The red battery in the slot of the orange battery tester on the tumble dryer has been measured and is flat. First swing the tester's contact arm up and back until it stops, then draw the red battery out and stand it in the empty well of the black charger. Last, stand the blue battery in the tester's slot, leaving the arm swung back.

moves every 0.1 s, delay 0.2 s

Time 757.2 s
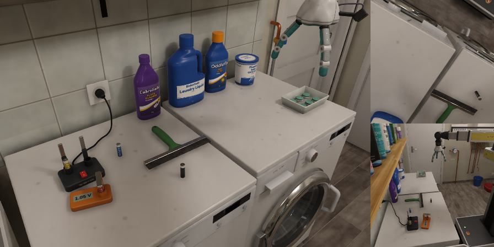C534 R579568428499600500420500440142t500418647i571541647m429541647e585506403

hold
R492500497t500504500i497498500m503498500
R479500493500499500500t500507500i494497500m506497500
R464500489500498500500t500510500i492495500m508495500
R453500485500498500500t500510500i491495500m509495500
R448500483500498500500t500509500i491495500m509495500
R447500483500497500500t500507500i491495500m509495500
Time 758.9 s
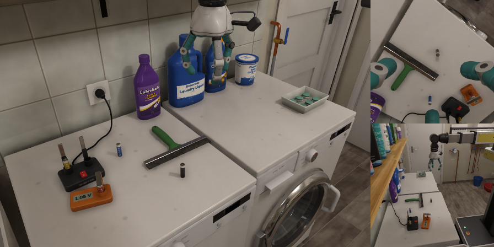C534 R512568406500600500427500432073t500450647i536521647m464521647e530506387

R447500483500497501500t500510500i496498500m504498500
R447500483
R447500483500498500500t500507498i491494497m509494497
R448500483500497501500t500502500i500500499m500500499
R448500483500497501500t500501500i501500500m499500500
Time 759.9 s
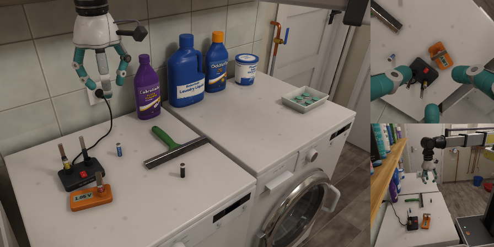C534 R455568387500600500433500425050t500467647i529516646m471516646e479506374

R481500494
hold
hold
R501500500
hold
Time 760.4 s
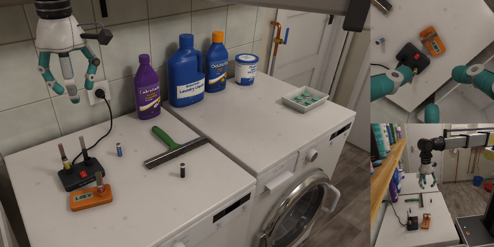C534 R442568383499600500435500424050t500467647i529516646m471516646e464506371

hold
R500503500e499503501
R500508500e499508501
R500514500e499514501
R500518500e499518501
R500523500e499520501
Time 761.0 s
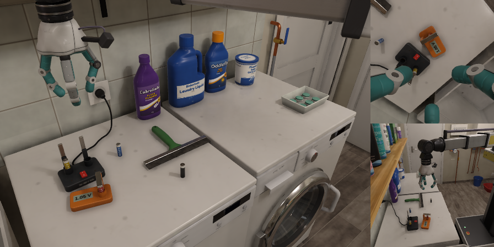C534 R442570383499600500435500424050t500467647i529516646m471516646e465508371

R500527500e499522501
R500529500e499523501
R500529500e499522501
R500529500e499522501
R500529500e500522501
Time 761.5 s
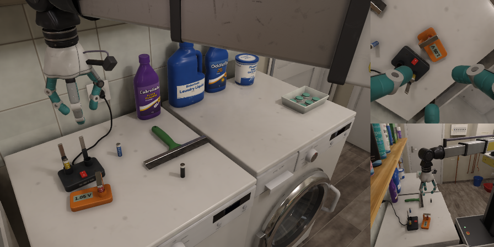C534 R442582383499600500435500424050t500467647i529516646m471516646e465519371

R500529500e500522501
R500528500e500522501
R500530501e500522501
R500529501e500522501
R500529500e500522500
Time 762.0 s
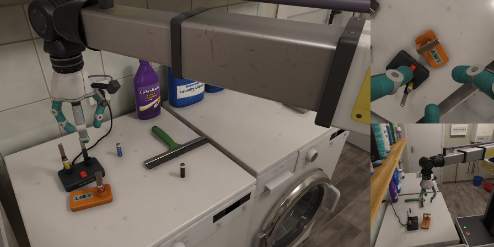C534 R442594383499600500435500424050t500467647i529516646m471516646e465532371

R501530500e500522500
R500528500e500522500
R500528500e500522500
R500529500e499522500
R500528500e500522500
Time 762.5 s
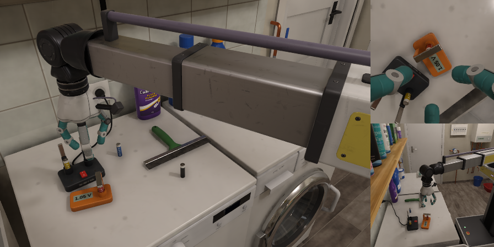C534 R442607383499600500435500424050t500467647i529516646m471516646e465544371

R500529500e500522500
R500527500e500522500
R500523500e500522500
R500517500e500517500
R500509500e500509500
